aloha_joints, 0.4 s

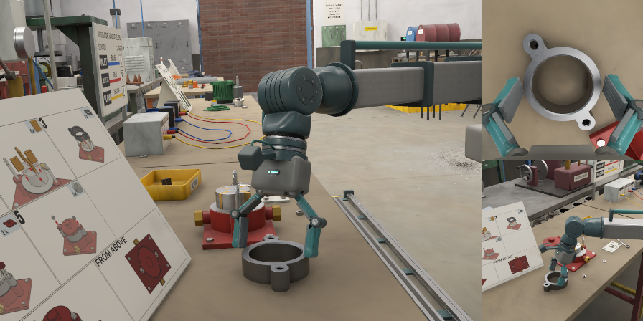R joints -36 92 180 180 8 -73 158, 752 552 28, 18 29 -94, 84 -53 -1, 96. Torso joints 522. Base. Camera 829 1253 302, -5 -98 -20, -100 7 -5
[-0.633, 1.607, 0.180, 0.180, 0.137, -1.281, 2.752, 1.00, 0.522, 0.000, 0.000, 0.000]

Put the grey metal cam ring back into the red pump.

[-0.634, 1.591, 0.180, 0.180, 0.137, -1.267, 2.750, 1.00, 0.522, 0.000, 0.000, 0.000]
